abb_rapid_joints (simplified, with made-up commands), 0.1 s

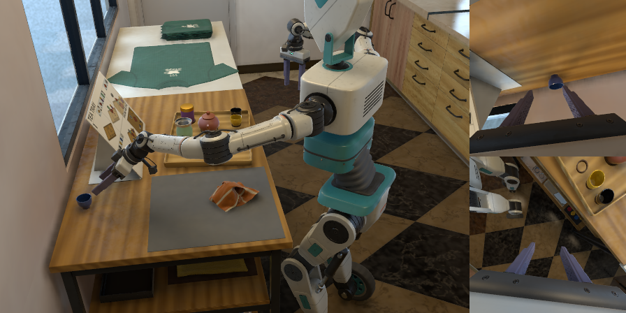R joints 90 67 -75 114 -84 104 -33, 400 -319 988, 0 0 -100, 98 -17 0, 67. L joints 84 62 -99 68 51 -42 -120, 669 597 902, 64 38 -66, -52 86 0, 77. Torso joints 342. Base. Camera -528 1448 1872, 49 -69 -53, -82 -57 -3
T_ROB_R: MoveAbsJ [90.2,67.1,-74.8,113.6,-83.8,104.1,-32.6], v10, fine, tool0;
T_ROB_R: g_MoveTo 66.7;
T_ROB_L: MoveAbsJ [84.3,61.9,-99.2,67.6,51.1,-41.8,-119.7], v10, fine, tool0;
T_ROB_L: g_MoveTo 76.7;
Set_torso [341.8];
Set_base [0.0,0.0,0.0];

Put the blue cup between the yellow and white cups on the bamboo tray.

T_ROB_L: MoveAbsJ [82.5,55.3,-98.3,52.0,57.6,-37.6,-127.4], v800, fine, tool0;
Set_base [0.1,0.0,0.0];
